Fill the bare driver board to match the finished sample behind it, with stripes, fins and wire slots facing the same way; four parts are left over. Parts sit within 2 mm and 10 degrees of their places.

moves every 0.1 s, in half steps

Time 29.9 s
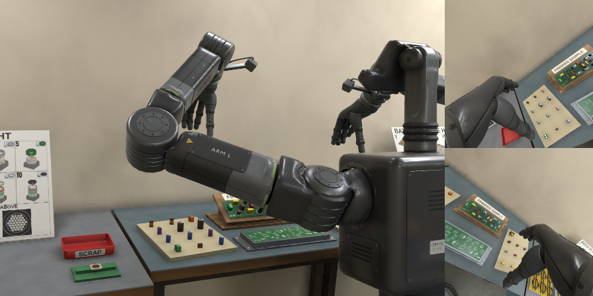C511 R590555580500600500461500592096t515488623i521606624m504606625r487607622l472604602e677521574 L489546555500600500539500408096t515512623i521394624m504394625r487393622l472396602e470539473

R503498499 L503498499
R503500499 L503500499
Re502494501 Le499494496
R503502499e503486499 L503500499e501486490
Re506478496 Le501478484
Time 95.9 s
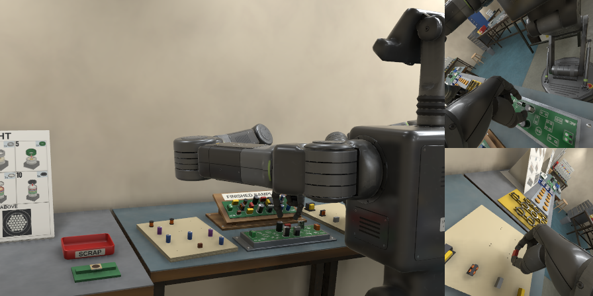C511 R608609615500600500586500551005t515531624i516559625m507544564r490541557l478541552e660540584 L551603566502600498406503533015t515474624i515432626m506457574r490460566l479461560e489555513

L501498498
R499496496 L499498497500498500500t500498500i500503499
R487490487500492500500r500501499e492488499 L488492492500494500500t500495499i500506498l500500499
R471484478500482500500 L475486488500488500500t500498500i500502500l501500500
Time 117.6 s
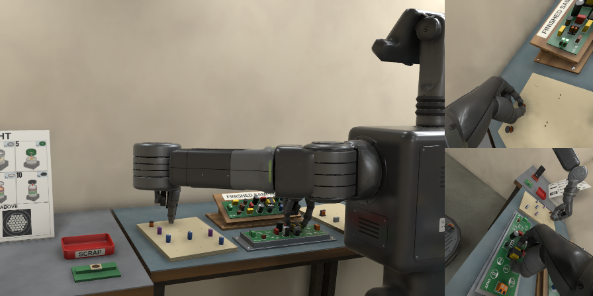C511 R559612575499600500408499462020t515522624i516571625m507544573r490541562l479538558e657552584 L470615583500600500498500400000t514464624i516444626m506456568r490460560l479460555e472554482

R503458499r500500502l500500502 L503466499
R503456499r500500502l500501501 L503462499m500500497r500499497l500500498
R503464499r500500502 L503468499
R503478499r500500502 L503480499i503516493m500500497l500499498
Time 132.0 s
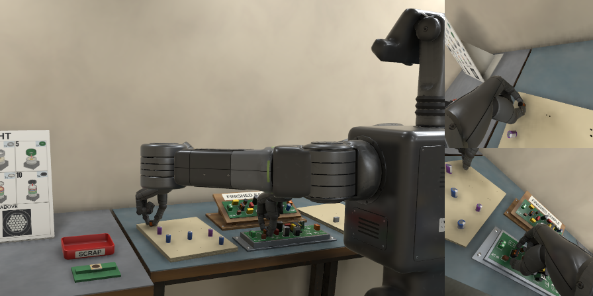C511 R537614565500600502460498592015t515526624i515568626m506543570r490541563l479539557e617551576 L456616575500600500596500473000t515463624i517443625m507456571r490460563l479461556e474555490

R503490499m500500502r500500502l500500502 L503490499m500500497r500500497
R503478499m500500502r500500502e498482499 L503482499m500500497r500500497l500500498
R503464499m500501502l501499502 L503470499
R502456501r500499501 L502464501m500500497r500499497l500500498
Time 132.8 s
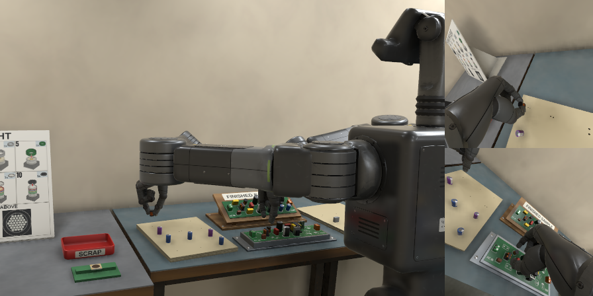C511 R537604565500600502460498592015t515526624i515568626m506543574r490540566l478539559e617545576 L456609575500600500596500473000t515463624i517443625m507456564r490459557l478459551e474552489

hold
L503496499
R506498500t500503500i500496500 L505494497500502500500t503485495m500500499r499499499l500499500e500492500
R517492506500498500500t501504499i501495499r500500499 L521486499500510500500
R533488515t501510498i502489497m500500498r500500498l501500498 L545478498500520500500
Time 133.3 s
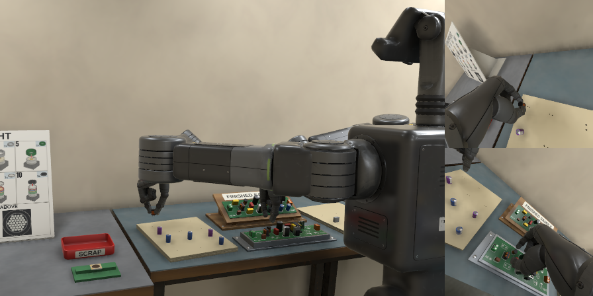C511 R538604566500600502459498591010t515529624i516564625m506543574r490540566l478539559e618544577 L458608575500600500595500469000t516463624i517443625m507455563r490458556l478458551e474551489

R558482527500498500500t500501500i500497500m500501500r500499500l501500500 L580472493499534502500
R581482537500496500500t500505499i500494499m500500499r500500499l501500500e582484531 L611466490501546503500
R597484544500496500500t500509497i501490497m500500497r500500497l500501498e601482531 L633468486501556503500e491488476
R602488548500496500500t499498501i499504501m500500501r500500501l500500501e611486526 L641474487502560501500e495488484
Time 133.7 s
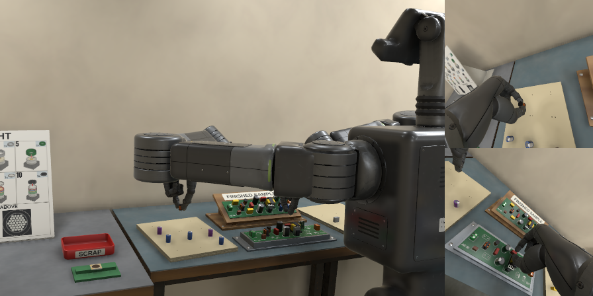C511 R554601573500600502457498590000t516537622i517554623m506543572r490540564l479540558e634542582 L480602573498600501580502440000t516463624i517443625m507455563r490458556l478458551e472549484

R602492548498496499500i499508502e616492519 L642482490500560500500e499492496
R600496547498496499500r500500502l500500502e618496511 L644486492500560500500e503496509
R600500547498496499500e621500502 L646490497500560500500e505500523
R602500550500496500500e622500494 L645492499502560501500e512500533
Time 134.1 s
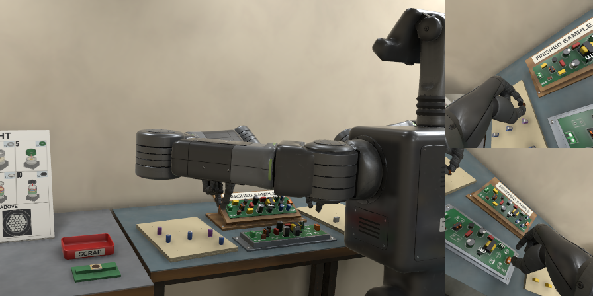C511 R574600582500600501455499589008t514530625i515564626m506544574r490540566l479539560e657541584 L508600572498600502550503413000t516463624i517443625m507455563r490458556l478458551e472548485

R602502548500496500500e623502483 L644496505502560501500e515502543
R602502548500496500500e624504475 L645498507503560499500e522502554
R602504548498496499500e621506466 L643502513501560498500e528504564
R600508547498496499500e615506458 L640506516501560498500e533508567
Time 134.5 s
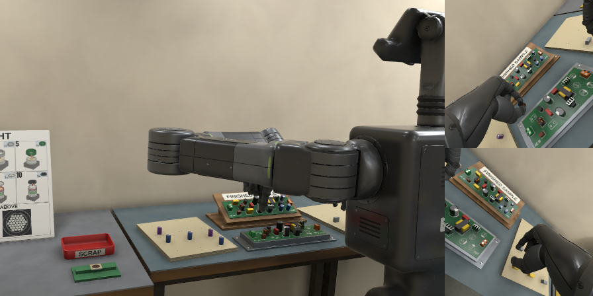C511 R594601592500600501452499588009t514530625i515564626m506544574r490540566l479539560e682541579 L536600574499600504511504401000t516463624i517443625m507455563r490458556l478458551e476549495

R596510546498496499500 L636512521503558499500e540510572
R595512544500496500500 L632516522503556499500
R582514537500496500500 L612522518503550499500
R568516531500496500500 L590524515503542499500
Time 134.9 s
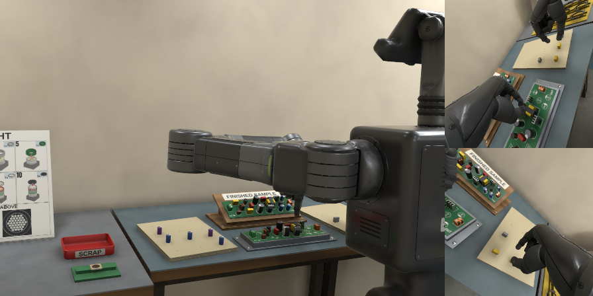C511 R612604600500600500450500586009t514530625i515564626m506544574r490540566l479539560e701544569 L561604578501600505474505403000t516463624i517443625m507455563r490458556l478458551e485551509

R544512521 L559522507503528499500
R524508510 L533514502501516498500
R508502502 L513506500
hold
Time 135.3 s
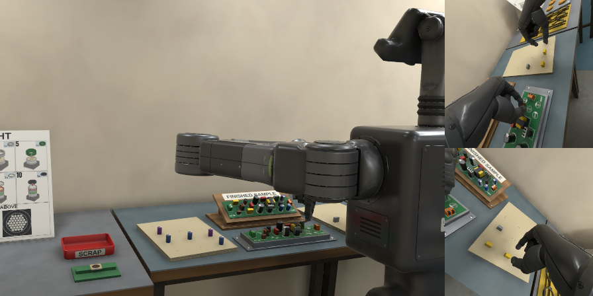C511 R616606602500600500449500586009t514530625i515564626m506544574r490540566l479539560e706545565 L567607579502600505465505407000t516463624i517443625m507455563r490458556l478458551e489553514

hold
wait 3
R497496497 L495500496
hold
hold
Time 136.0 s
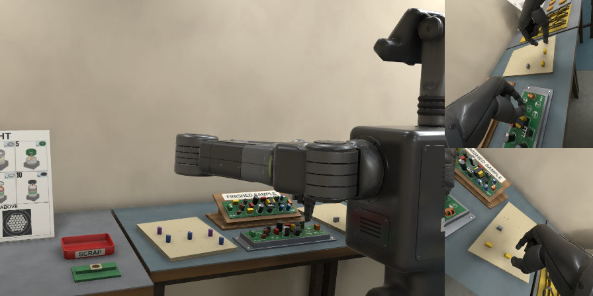C511 R616606602500600500449500586009t514530625i515564626m506544574r490540566l479539560e706545566 L567607578502600505465505407000t516463624i517443625m507455563r490458556l478458551e488554513

hold
hold
R499498497
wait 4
R499508496 L499508497
R499520496 L499518496
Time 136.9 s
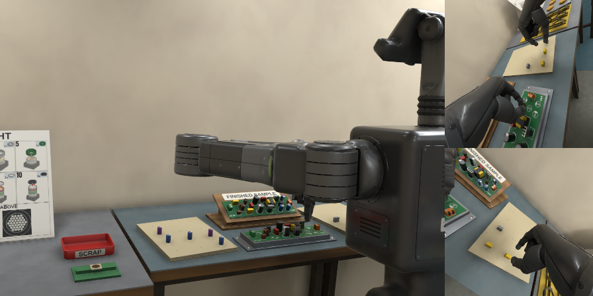C511 R616607602500600500449500586009t514530625i515564626m506544574r490540566l479539560e706545566 L567608578502600505465505407000t516463624i517443625m507455563r490458556l478458551e488554513

R497530495 L499524496499500502500e502508501
R499534497 L499522497e503506503
R499532497 L499516497
R499528496 L499512497
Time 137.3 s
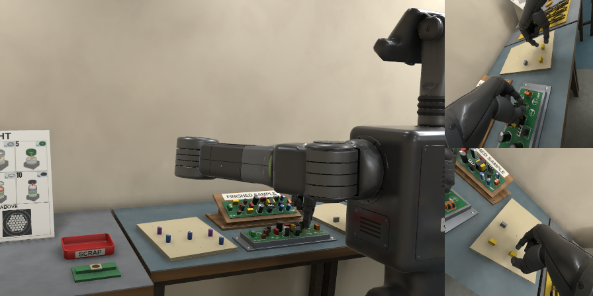C511 R616614602500600500449500586009t514530625i515564626m506544574r490540566l479539560e705548566 L566613578501600504465504407000t516463624i517443625m507455563r490458556l478458551e489556513

R499514497 L498506499
R499508497e499496502 L498506499
L501504498
R499500497 L501504498
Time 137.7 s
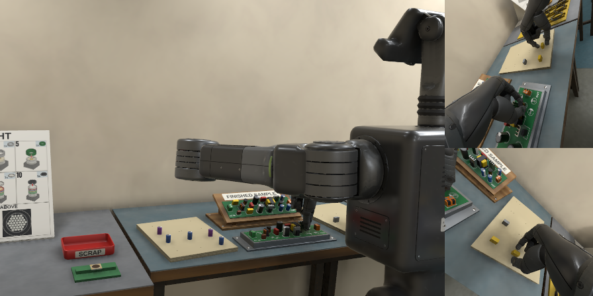C511 R616616602500600500449500586009t514530625i515564626m506544574r490540566l479539560e704548567 L566614578501600504465505407000t516463624i517443625m507455563r490458556l478458551e489557513

hold
hold
hold
L499500497
L499502497
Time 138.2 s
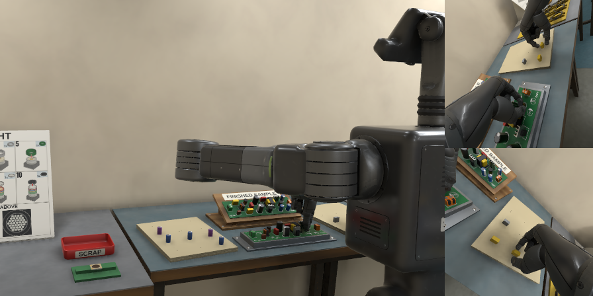C511 R616616602500600500449500586009t514530625i515564626m506544574r490540566l479539560e704548567 L567615578501600505465505407000t516463624i517443625m507455563r490458556l478458551e489557513

hold
hold
hold
Rt500505500i500496500 Lt502489497i501511496r500499500
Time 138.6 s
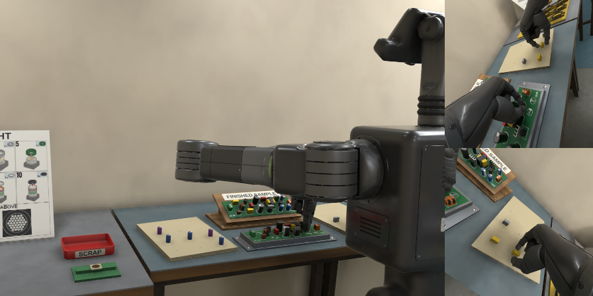C511 R616616602500600500449500586009t514530625i515564626m506544574r490540566l479539560e704548567 L567615578501600505465505407000t516463624i517443625m507455563r490458556l478458551e489557513

Rt500507500i500495500 Lt500497499i500503499r500499500
Ri500494500 Lt500501500i500499500r500501500
Rt501506500i501494500 Lt500501500i500499500r500501500
Rt501505500i501494500 Lt500502500i500498500
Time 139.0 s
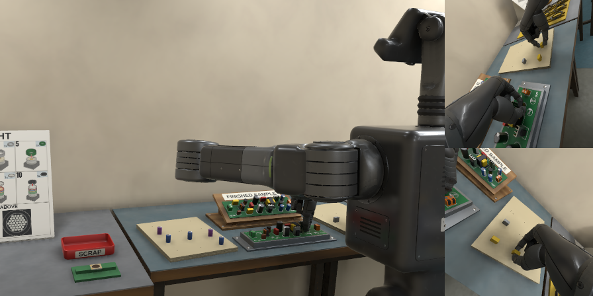C511 R616616602500600500449500586000t515536625i516558626m506544574r490540566l479539560e704548567 L567615578501600505465505407001t516465624i516441625m507455563r490458556l478458551e489557513

Rt501504498i501495498 Lt500503500i500498500
Rt501510496i502490496m500500497r500500498l500500498 Lt500505500i500496500
Rt502517493i503484493r500500497 Lt500506500i500497500
Rt502518493i503484493m500500497r500500497l501500497
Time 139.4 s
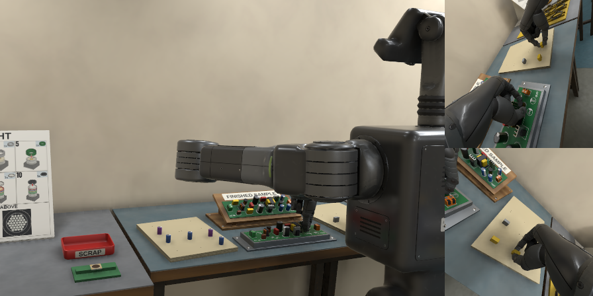C511 R616616602500600500449500586000t515538624i517557626m506544572r490540564l478539558e704548567 L567615579501600504465505407006t516467623i516437625m507455563r490458556l478458551e489557513

Ri503483493m500500497r500500497 Lt500505501
R499496497i502483493m500500497r500500497l501501498
R499492497t502516494m500500497r500500497l500500498 L499492497
R499486497m500500497r500500497l500500498 L499484497
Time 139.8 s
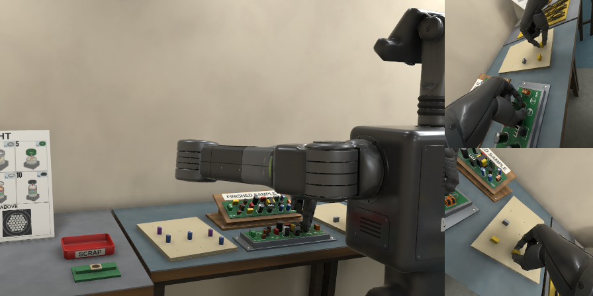C511 R616616602500600500449500586000t515538624i517557625m506544569r490540561l479540555e704548567 L567615578501600504465504407009t516470624i516437625m507455563r490458556l478458551e489557513

R499474497 L499468497t500501500m500500501r500500501l500500501
R501466498m500500497r500501497l500501498 L499458497t500499500m500501505r500500503l501502503
R501464498 L499458497i499499500m500502507r500501503l501503504
R499470497m500500497l500501498 L499464497t499500500m500500504r500501507l500501504
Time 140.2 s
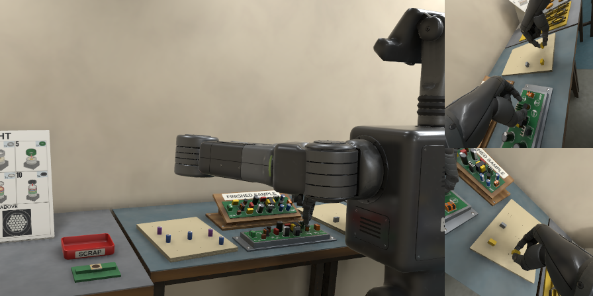C511 R616611602500600500449500586000t515538624i517557625m507544565r490541558l479541553e705546566 L566608578501600505465505407009t516471624i516436625m507457567r490459559l479460554e489554513

L501478498i499499500m499500506l500500503
R499492497t503516494m500501498r499501499l500501499 L499490497l500500503
Lm500500505r500500502
Lr500500502l500500502
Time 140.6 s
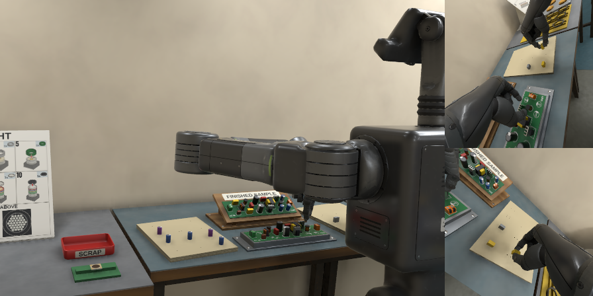C511 R616609602500600500449500586000t515538624i517557625m507545563r490541556l478542551e705545566 L566606578501600504465505407010t515471624i515435625m506457573r490459565l478461558e489552513

Rr500502499l500500499 Lt500501500i500499500
R492490493 L491494495500502500500l501500501
R477480486500502500500 L480488489500504500500
R452470472502504501500 L461482479500508500500e470480463
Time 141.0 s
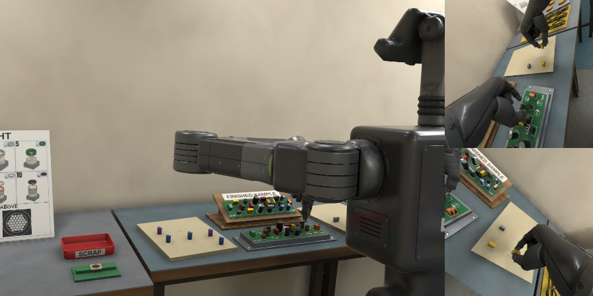C511 R614607601500600500450500586000t515538624i517557625m507545563r490543556l478542551e704545567 L565605578501600504464504407012t515472624i515434625m507457574r490459566l479460559e487552512

R426466457502506501500 L439480468498514499500
R407466444504508501500e409482554 L421480459498516499500
R396472439504508501500e387482558 L413484457498518499500
R392478437504508501500e371486553 L411488456497518501500
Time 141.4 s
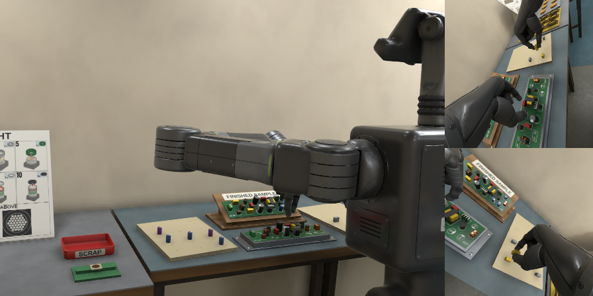C511 R598602592499600502454498589000t515538624i517556625m507545563r490543556l478542551e688542577 L551602571502600503454504411012t515472624i515434625m507457574r490459566l479460559e478548498

R392484437502508501500e366492545 L413492457497518501500
R395488436502508501500e355494533 L413494457497518501500
R393494434502508501500e352498521 L414498455497518501500
R393498436504508501500e350504508 L412500454497518501500
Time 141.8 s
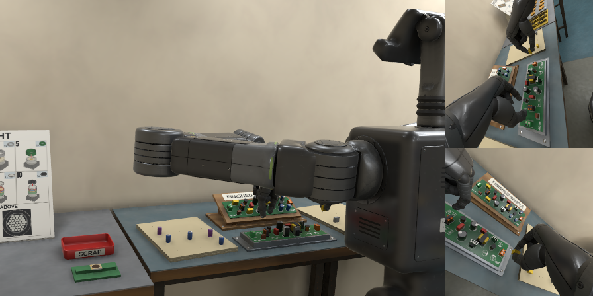C511 R576600580499600504459496591000t515538624i517556625m507545563r490543556l478542551e661541584 L534601563501600502444502417012t515472624i515434625m507457574r490459566l479460559e471547481

R392502437504510501500e354506497 L413500457499518502500
R396510437504510501500e356512483 L415506458497520501500
R398514439504508501500e364516472 L417508458497520501500
R410518446504506501500e383520466 L426510463499516502500
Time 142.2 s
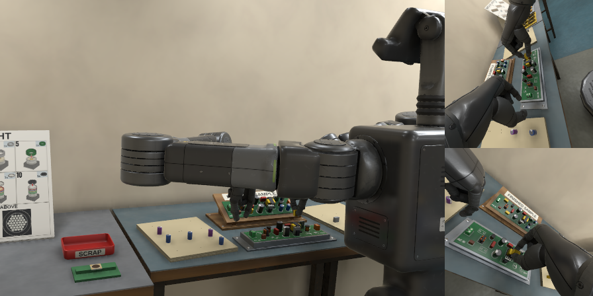C511 R555601568499600506465494593000t515538624i517556625m507545563r490543556l478542551e632543582 L516602555501600501434501425012t515472624i515434625m507457574r490459566l479460559e468547467

R426526455502506501500e407524468 L439516468499514502500
R451522469501506503500e435520473 L459512478499510502500
R473518481 L477510486497508501500
R488508492 L489504494
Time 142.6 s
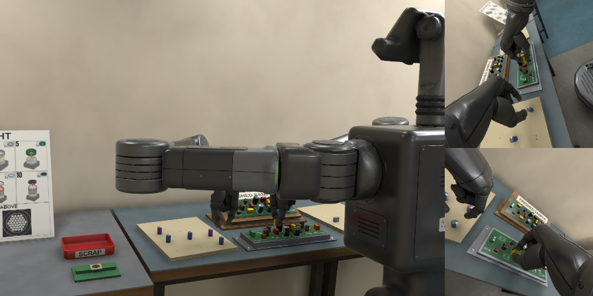C511 R543606562499600507468493595000t515538624i517556625m507545563r490543556l478542551e618546577 L506605550500600500428501430012t515472624i515434625m507457574r490459566l479460559e468548461

hold
R503500499t504516494
hold
hold
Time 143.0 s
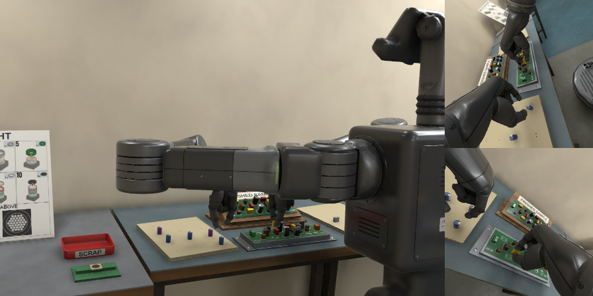C511 R542607561498600507468493595000t516538624i517556625m507545563r490543556l478542551e617547576 L505605550500600500428500431012t515472624i515434625m507457574r490459566l479460559e468549461

hold
hold
R504498501 L506498500
hold
hold
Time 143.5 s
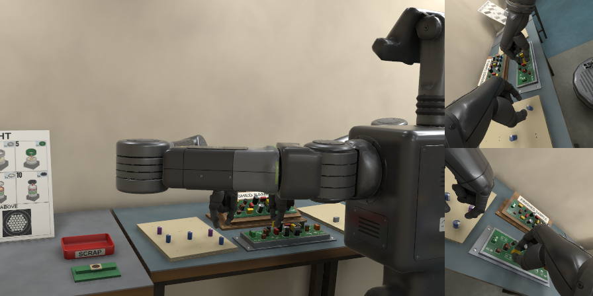C511 R543607561498600507468493594000t516538624i517556625m507545563r490543556l478542551e618547577 L506605550500600500428500431012t515472624i515434625m507457574r490459566l479460559e468549461

R504498499
hold
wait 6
R503508499 L503508499
R503518499500498500500 L503520499
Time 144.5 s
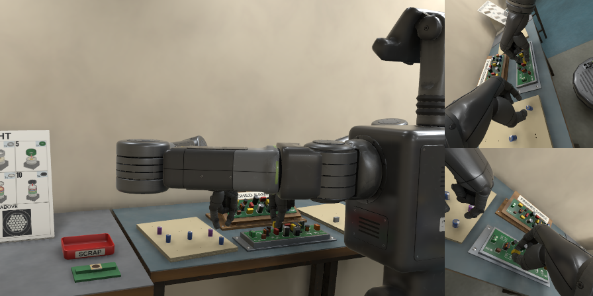C511 R543608561498600507468493594000t516538624i517556625m507545563r490543556l478542551e618547577 L506607550500600500428500431012t515472624i515434625m507457574r490459566l479460559e468549461

R501524498 L503530499
R502522501500498500500 L504532501
R502516501 L504530499
R503512499 L503526499
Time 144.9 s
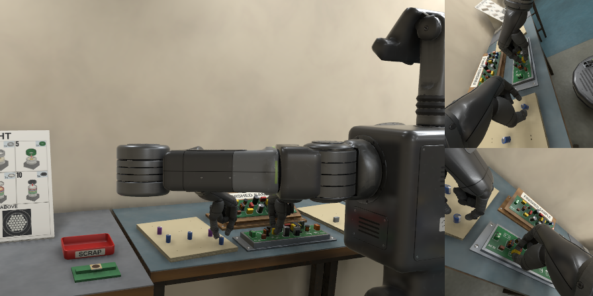C511 R543612562499600507467493594000t516538624i517556625m507545563r490543556l478542551e618550576 L506613550500600500428500431012t515472624i515434625m507457574r490459566l479460559e468551462

R503506499 L503518499
R503506499 L503510499
R504504501
R502504501
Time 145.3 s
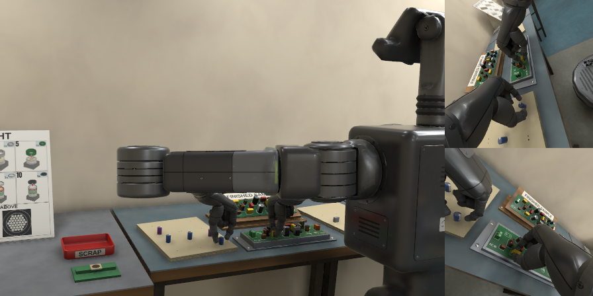C511 R543614562498600507467493594000t516538624i517556625m507545563r490543556l478542551e618551576 L506615550500600500428500431012t515472624i515434625m507457574r490459566l479460559e468552462

hold
hold
hold
R503500499
R503502499
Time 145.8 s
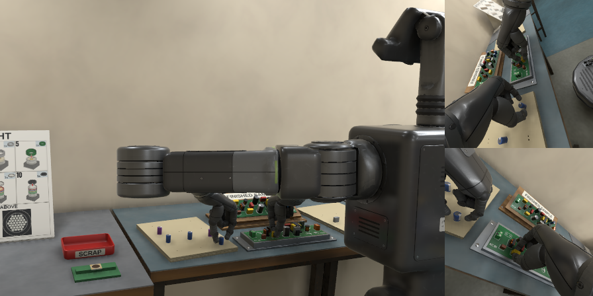C511 R543614562498600507467493594000t516538624i517556625m507545563r490543556l478542551e618552576 L506615550500600500428500431012t515472624i515434625m507457574r490459566l479460559e468552462

hold
hold
hold
Rt502508497i501491497 Lt500496500i500505500
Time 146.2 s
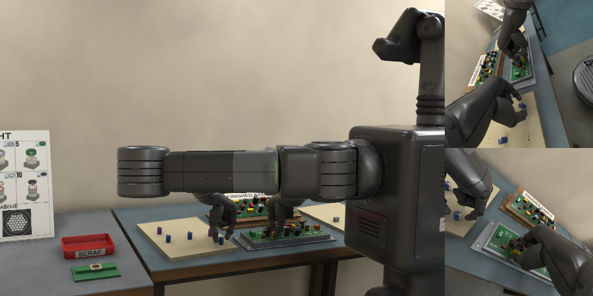C511 R543614562498600507467493594000t516538624i517557625m507545563r490543556l478542551e618552576 L506615550500600500428500431012t515472624i515434625m507457574r490459566l479460559e468552462

Rt499500500i500499500
Rt500499500i500501500 Lt500496500i500505500
Rt500499500i500502500 Lt500497500i501505500
Rt501498500 Lt500497500i501505500
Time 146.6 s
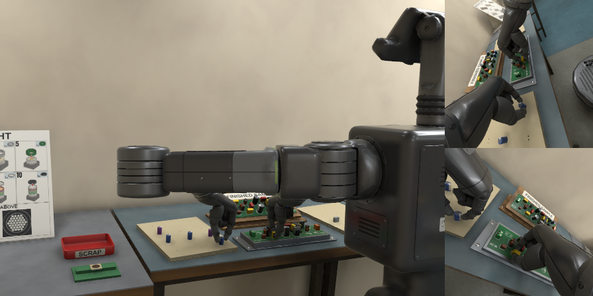C511 R543614562498600507467493594001t515536624i517559626m507545563r490543556l478542551e618552576 L506615550500600500428500431004t515467624i516441626m507457574r490459566l479460559e468552462

Rt501497500i500502500 Lt500497500i501506500
Rt500497500i499503500 Lt500501500i500502499
Rt500497500m500500502r500499502l500499501 Lt501494498i501507497m500500499r500500499
Rm500497504r500496504l501498505 Lt501487496i502512495m500500497r500500497l500500497
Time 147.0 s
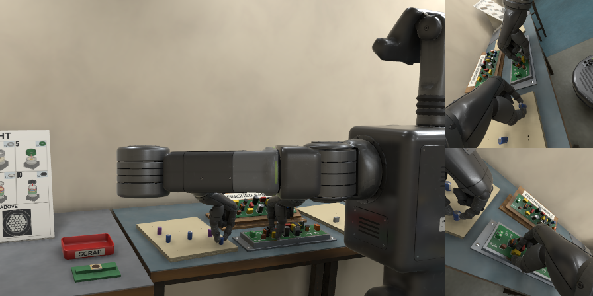C511 R543615562498600507467493594006t516533624i516562626m507545564r490542557l478541551e618552576 L506615550500600500428500431002t515467624i516444625m507456574r490459566l479460559e468552462

Rt499499500m500500505r500499505l501499504 Lt502482494i503515494
R503494499t499499500m500500504r500499503l501498504 L503496499m500500497r500500497
R503490499m500500507r500501504l500499504 L503492499i502515494m500500497r500500497l501499498
R503478499l500499504 L503482499i501516494m500500497l501499498
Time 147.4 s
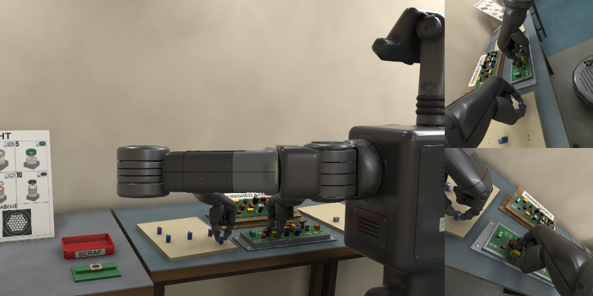C511 R543614562499600507467493594006t515532624i516562626m507543571r490541562l478539557e618552576 L506615550500600500428500431000t514465624i517444625m507456570r490460562l479460555e468552462

R503464499m500500505r500501503l500501503e499474502 L503470499t503485495m500500497r500500497l501499498
R502456501r500500502l501500502 L503464499m500500497r500500497l500500498
R502458501 L503466499
R503470499r500499501 L503474499i503515494m500500497r500499497l500500498
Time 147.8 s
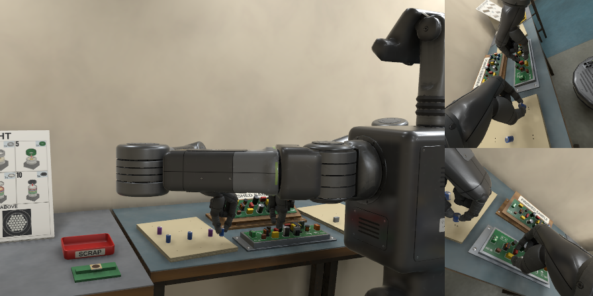C511 R543606562498600507467493594006t515532624i516562626m507544574r490541565l479539560e618547577 L506609550500600500428500431000t515466624i516444625m507456566r490460559l479460553e468550461

R503484499r500499501
hold
Lm500499498r500499499l500499499
hold
R506496500t500498500i499502500 L504496501
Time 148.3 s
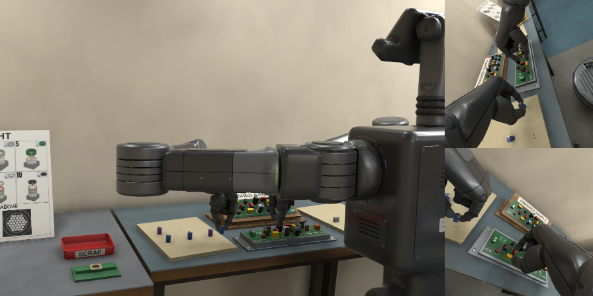C511 R543605562498600507467493594006t515532624i516562626m507544574r490540566l479539560e618546577 L506608550500600500428500431001t515465624i517444625m507455563r490458557l478459551e468550461

R516490507500498500500 L515486505r499499499
R532484517498496499500 L530474510
R557480531498494499500 L556466521502500501500e501486530
R579480542498494499500 L581464529503502499500e502484545
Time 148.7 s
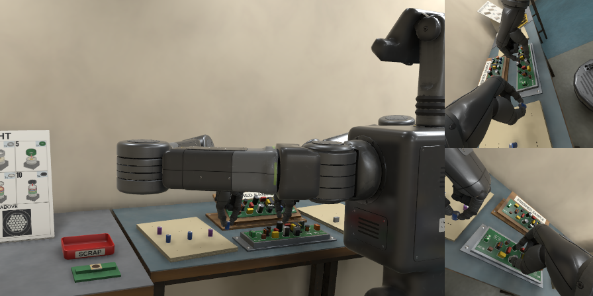C511 R548603565499600506465494593009t515530624i515564626m507544574r490540566l479539560e625545580 L511604552500600500428500431001t515465624i517444625m507455563r490457556l478458551e468549464

R595484552498492499500 L600466537e506486565
R600490554496490499500 L605474539501502498500e511490577
R602494554496490499500 L607482539t504484495e515492583
R600496554496490499500 L609488540503502497500e522492587
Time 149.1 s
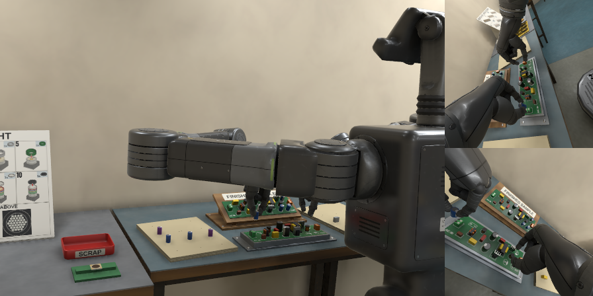C511 R567601575499600504459496591009t515530624i515564626m507544574r490540566l479539560e649542584 L531599559501600501427501432001t515465624i517444625m507455563r490457556l478458551e470546479

R600500554496490499500 L609494540
R600504556496492499500 L607500539
R598508555496492499500e628502474 L605508539501500498500
R595512552496492499500e616502466 L601516537
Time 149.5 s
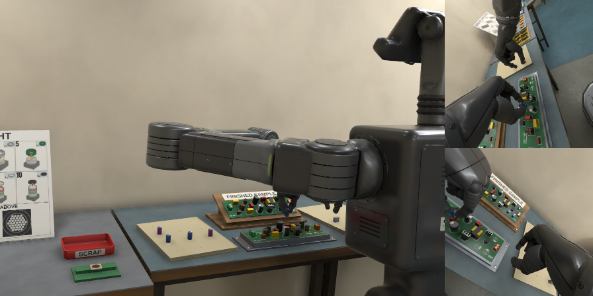C511 R587602586499600502453498588009t515530624i515564626m507544574r490540566l479539560e676542581 L552599567503600501427503432001t515465624i517444625m507455563r490457556l478458551e477546497

R583516544498492499500e602504464 L587524530503502499500
R567516534498494499500 L568524524
R543514522 L542522514
R523510512501498498500 L522516505501500498500
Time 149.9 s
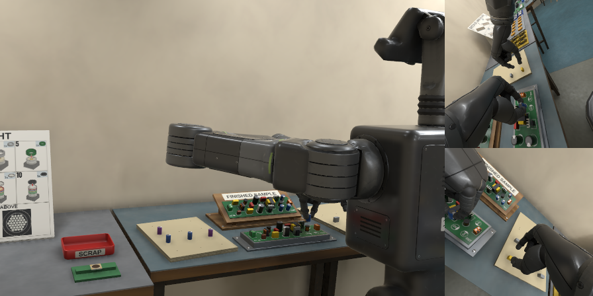C511 R601605593500600500450500586009t515530624i515564626m507544574r490540566l479539560e692543575 L567604573503600502426503433001t516465624i517444625m507455563r490457556l478458551e485548509

R509504505 L506508500
L501502498
R501498498500500500500 L501498498503500499500
hold
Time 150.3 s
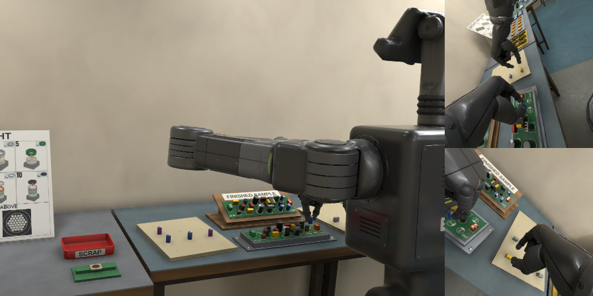C511 R602606594500600500449500586009t515530624i515564626m507544574r490540566l479539560e693544574 L568606573504600502426504433001t516465624i517444625m507455563r490457556l478458551e485549510

R499498497
hold
hold
hold
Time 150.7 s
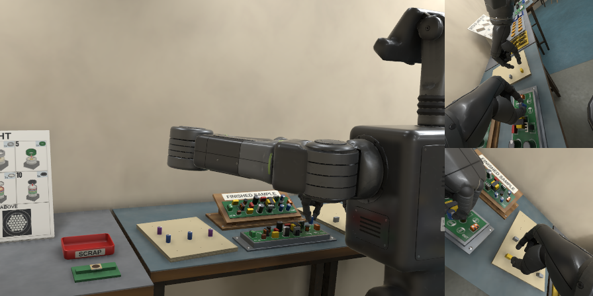C511 R602606594500600500449500586009t515530624i515564626m507544574r490540566l479539560e693544574 L568606573504600503426505433001t516465624i517444625m507455563r490457556l478458551e485550510

R497496497 L495498496
Lt504484495
R497496497
hold
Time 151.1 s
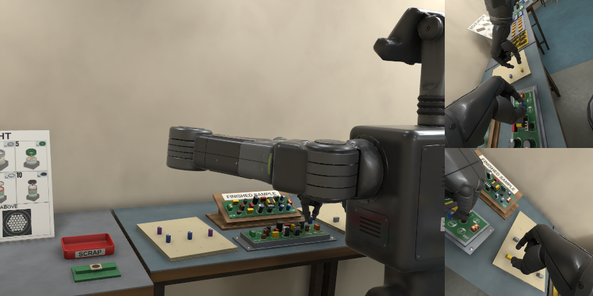C511 R602606594500600500449500586009t515530624i515564626m507544574r490540566l479539560e693544574 L567606573504600503426505433001t516465624i517444625m507455563r490457556l478458551e485550509

hold
hold
hold
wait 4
R501510498 L498508499499504502500
